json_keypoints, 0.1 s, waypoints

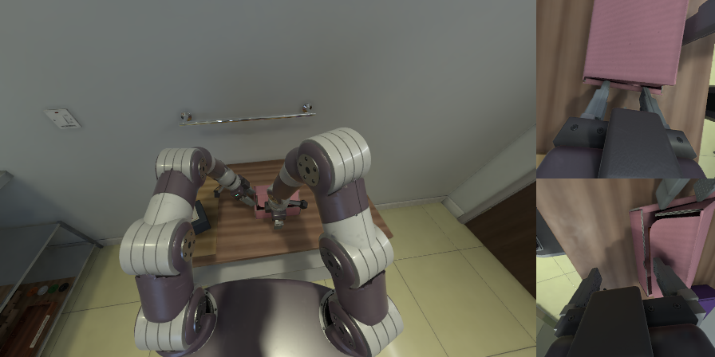R 403 -31 105, 22 2 -98, 97 11 22, 94. L 507 75 79, 6 -51 -86, -99 -10 -1, 55. Base. Head 0 48. Camera 18 1 754, 67 0 -74, 0 -100 0
{"right": {"points": [377.3, -33.2, 222.0, 348.2, -37.2, 92.5, 458.7, -24.9, 117.4]}, "left": {"points": [499.7, 137.0, 182.0, 469.2, 71.7, 79.0, 543.9, 79.3, 79.5]}, "base": [0.0, 0.0, 0.000], "head": [0.001, 0.839]}

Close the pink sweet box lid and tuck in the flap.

{"right": {"points": [342.9, -42.3, 274.5, 297.1, -47.8, 149.9, 409.8, -34.3, 160.0]}, "left": {"points": [499.2, 134.1, 172.8, 467.8, 70.7, 68.8, 542.9, 78.0, 69.0]}, "base": [-0.1, 0.0, 0.000], "head": [0.012, 0.838]}
